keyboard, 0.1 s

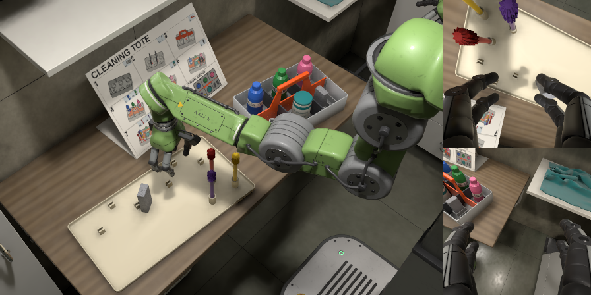R 572 945 1200, -64 67 39, 36 -18 91, 126, tips 18 -74 147, 18 74 147, -18 74 147, -18 -74 147. L -135 1048 746, 3 100 -2, -46 0 -89, 57, tips 18 37 146, 18 -36 146, -18 -37 146, -18 37 146. Base. Camera 1204, 0 80 60, 100 1 0

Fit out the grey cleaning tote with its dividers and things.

L> a14 f7 s13 q4
